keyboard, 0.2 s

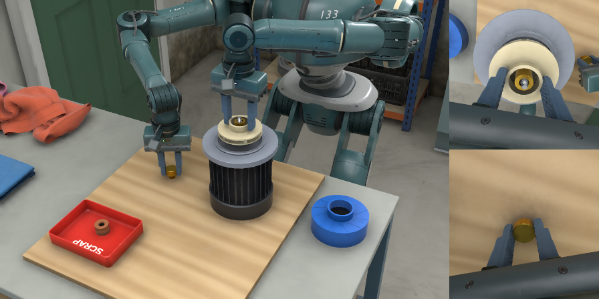R -166 897 1159, 0 100 1, -100 0 2, 28. L 8 693 1063, -1 100 0, -88 -1 48, 47. Base. Camera 936, -2 59 81, 100 3 0

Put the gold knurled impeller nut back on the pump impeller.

R> x28 L> x9
